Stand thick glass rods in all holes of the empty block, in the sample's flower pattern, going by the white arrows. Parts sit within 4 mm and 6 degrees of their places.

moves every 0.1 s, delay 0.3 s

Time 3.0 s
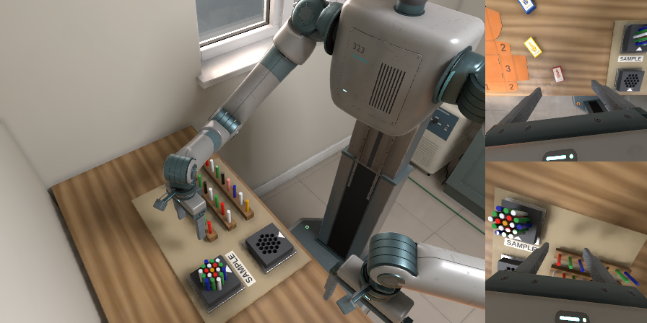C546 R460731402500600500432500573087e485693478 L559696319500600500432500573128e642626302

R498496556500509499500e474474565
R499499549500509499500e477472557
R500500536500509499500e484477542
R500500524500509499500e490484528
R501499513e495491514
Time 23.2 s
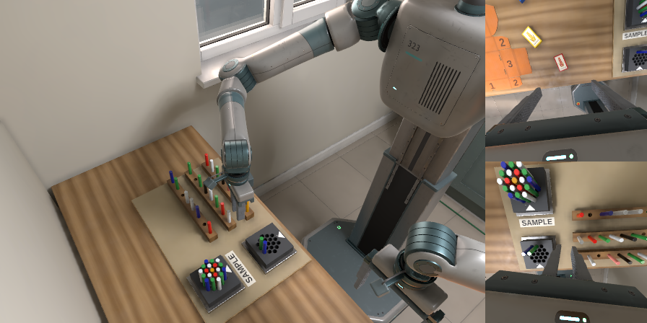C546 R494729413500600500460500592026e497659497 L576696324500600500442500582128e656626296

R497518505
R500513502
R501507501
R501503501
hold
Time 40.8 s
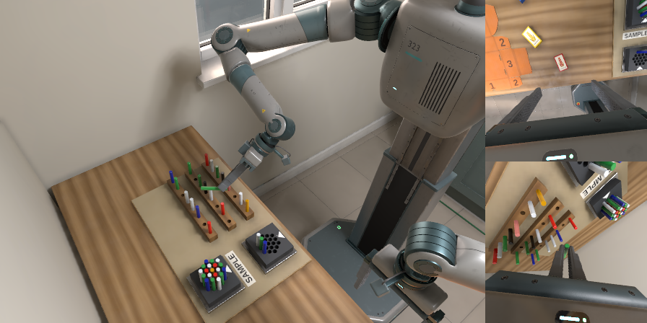C546 R484715426435571475477450417011e490640515 L576696324500600500442500582128e656626296

R531499476462541486500e521548475
R531499476461541486500e525549475
R531500477461541486500e529551475
R531499477461541486500e533552475
R531499477461541486500e537552474
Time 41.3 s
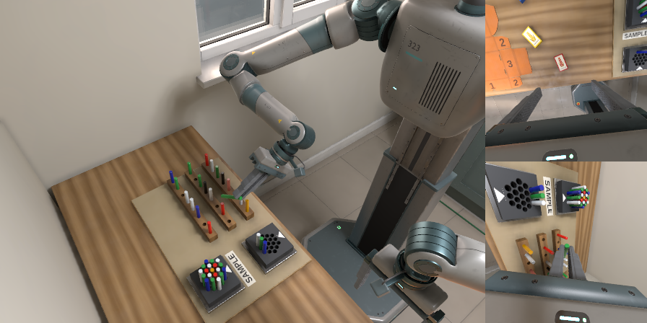C546 R496714415434571475432430480011e497659507 L576695324500600500442500582128e656626296

R531499477461541486500e542551473
R530500477462541486500e546549473
R530499477464539486500e548545472
R530500477467535488500e548540472
R530501477473529490500e544533472
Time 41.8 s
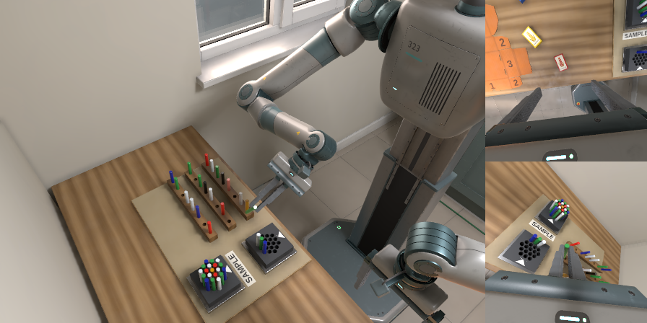C546 R509714405434571474431456557011e511680496 L576696324500600500442500582128e656626296

R529503477479522493500e539526473
R524510478487513496500e530518477
R519518480e522512484
R509525486e513508494
R501527491e507505502
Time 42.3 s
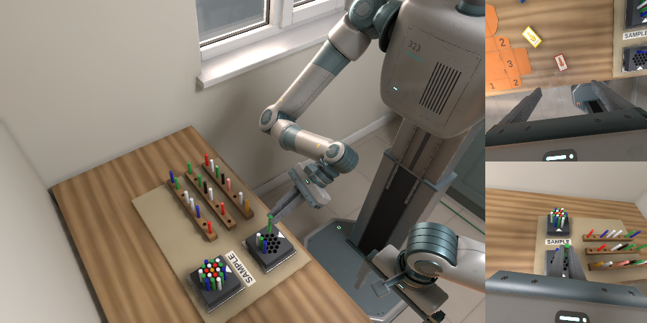C546 R521715395434571475461497592011e530696485 L576696324500600500442500582128e656626296

R496525497
R495521499
R496516500
R498510500
R499505501
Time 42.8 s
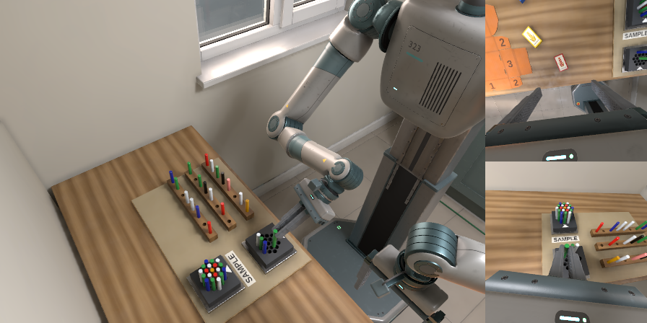C546 R523725390433570475464500593011e536700482 L576696324500600500442500582128e656626296

hold
hold
R500499501
hold
hold
R498500501
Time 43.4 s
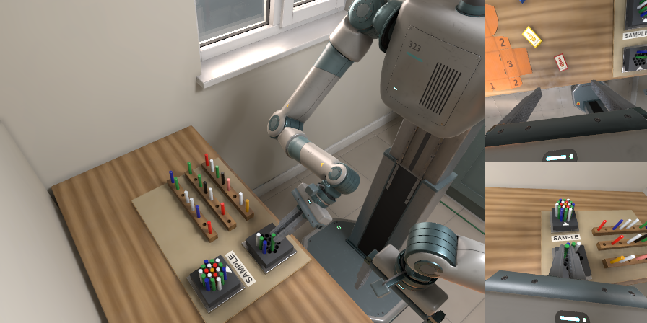C546 R523728389434570474464500593011e537701484 L576696324500600500442500582128e656626296

R495502501
R494506501
R495509502
R498511502
R500511502
R501512502
R500512502
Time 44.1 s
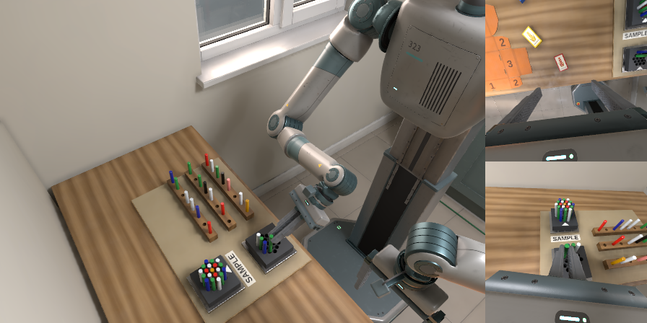C546 R521730389434570475464500593011e537701484 L576696324500600500442500582128e656626296

R500511502e500500501
R500509502
hold
hold
hold
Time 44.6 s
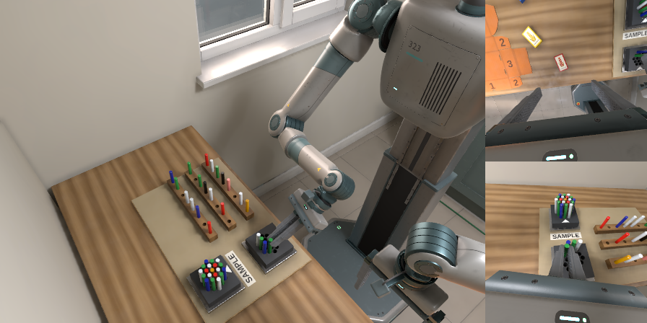C546 R521735389434570474464500593011e538702486 L576696324500600500442500582128e656626296

hold
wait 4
R500499502500500500515
hold
R500499502
hold
